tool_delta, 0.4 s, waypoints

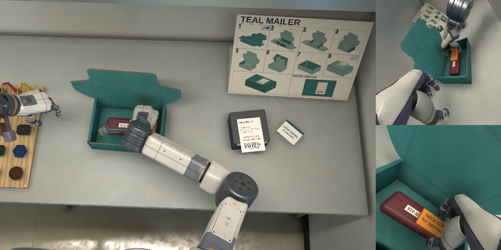R -149 1333 486, 0 100 0, 8 0 100, 39, tips 15 10 124, 15 84 125, 6 43 68, -10 42 59, -22 41 53. L -419 1198 458, 1 100 -1, -86 0 -50, 29, tips 15 -17 124, 15 -77 125, 6 -44 74, -10 -40 66, -22 -39 59. Base. Camera 2201, 0 94 34, 100 0 0

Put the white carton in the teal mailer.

R500500493500500500501t500499500i500500500m500500505r500499505l501499505 L500500500500500500501t500500500i500500500m500500500r500500500l501500499
